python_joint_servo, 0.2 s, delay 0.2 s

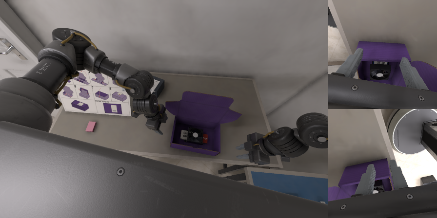R joints 73 59 -110 128 -53 -20 57, 333 -283 920, -1 26 -97, -100 -4 0, 30. L joints 78 24 -112 122 -54 -28 83, 378 84 928, 8 -29 -95, 99 -8 10, 73. Torso joints 871. Base. Camera 115 15 1551, 49 12 -86, 24 -97 0
right.servo_j([1.279, 1.025, -1.912, 2.230, -0.923, -0.342, 0.995])
right.gripper.move(0.030)
left.servo_j([1.361, 0.417, -1.953, 2.126, -0.939, -0.497, 1.448])
left.gripper.move(0.073)
torso.move(0.871)
base.move(0.000, 0.000, 0.000)

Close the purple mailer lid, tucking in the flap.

right.servo_j([1.278, 1.026, -1.912, 2.226, -0.922, -0.340, 0.990])
left.servo_j([1.403, 0.543, -1.942, 2.037, -0.896, -0.385, 1.285])
left.gripper.move(0.063)
